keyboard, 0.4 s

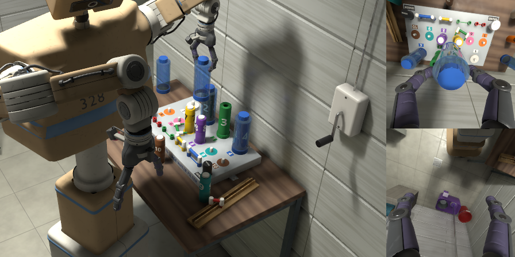R -90 905 942, 0 100 0, 61 0 80, 126, tips 0 -74 146, 0 74 147. L 78 1053 1750, 0 100 1, -68 -1 73, 55, tips 0 37 146, 0 -35 147. Base. Camera 1410, 2 61 79, 100 -4 0

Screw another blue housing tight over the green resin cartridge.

R> s1 L> d76 s7 q17 x15
